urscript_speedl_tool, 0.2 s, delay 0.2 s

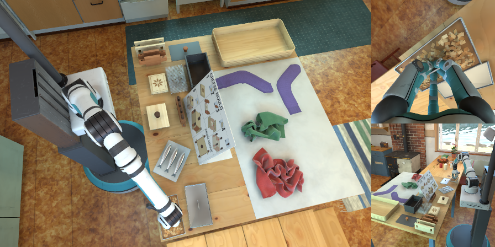R -60 1179 7, -8 100 -2, 97 8 22, 11, tips 0 -8 146, 11 -3 148, 9 14 147, -8 14 147, -10 -2 149. Base. Camera 1252, 2 92 38, 100 -2 0

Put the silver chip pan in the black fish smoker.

speedl(in_tool([0.141, 0.008, -0.156, 0.00, 0.00, 0.00]), a=5)
rq_move(255)
set_thumb([0.000, 0.000, 0.000])
set_index([0.000, 0.000, 0.000])
set_middle([0.000, 0.000, 0.000])
set_ring([0.000, 0.000, 0.000])
set_little([0.000, 0.000, 0.000])
set_base([0.000, 0.000, 0.00])
